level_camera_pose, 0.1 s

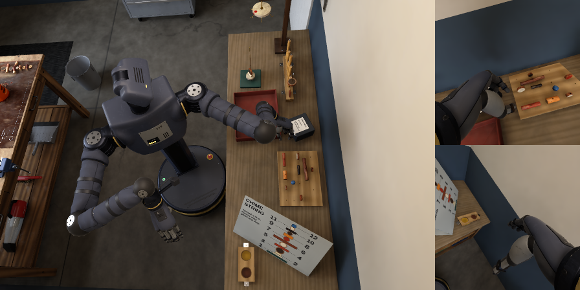R -303 1161 173, 0 100 0, 43 0 -90, 96, tips 15 -12 123, 21 106 124, 4 106 125, -13 107 122, -28 104 102. L 183 1476 641, 3 90 -42, -100 0 -7, 16, tips 15 -25 125, 15 -69 126, 6 -43 74, -10 -40 66, -22 -39 59. Camera 2424, -11 92 38, 99 12 0
R424790293500600500543500410096t500500500i500500500m500500500r500500500l500500500 L546869410503590458400500493016t500500500i500500500m500500500r500500500l500500500

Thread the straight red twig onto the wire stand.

L545879403502591458400500495016
